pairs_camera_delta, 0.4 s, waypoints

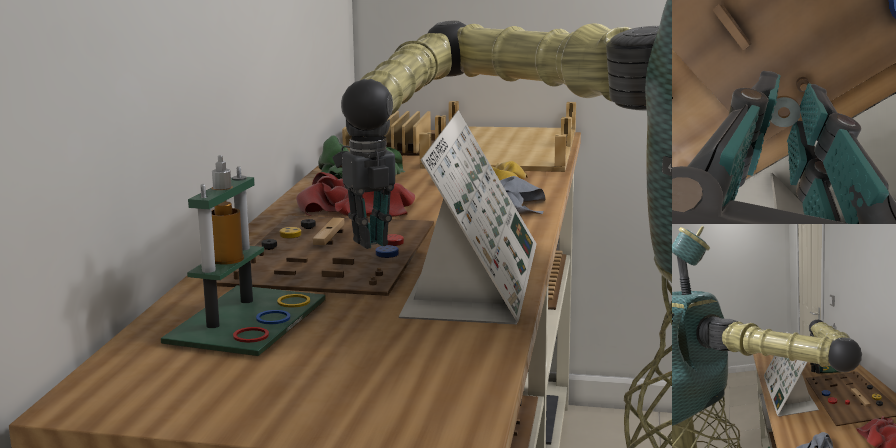R 61 18 1950, 3 96 27, 92 -14 37, 19. Base. Camera 643, -4 -96 -27

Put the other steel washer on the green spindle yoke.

position x=-69 y=-60 z=-75 rotation rx=-1.0 ry=-23.9 rz=-7.2 grip=-8 | base forward=+0 left=+0 turn_left=+0.0
